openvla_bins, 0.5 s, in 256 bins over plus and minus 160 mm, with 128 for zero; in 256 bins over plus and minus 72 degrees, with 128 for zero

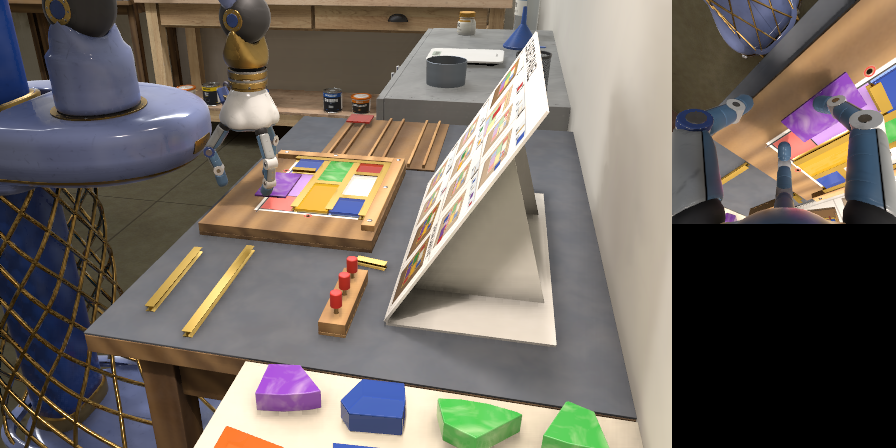R -136 -75 1034, -2 89 45, 100 -2 7, 75, tips 0 -47 147, 39 23 147, -38 23 147. Base. Camera 435, -2 -89 -45

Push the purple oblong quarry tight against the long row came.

133 139 125 128 121 125 139 128 128 128 128 128 128 128 128 128 128 128 128
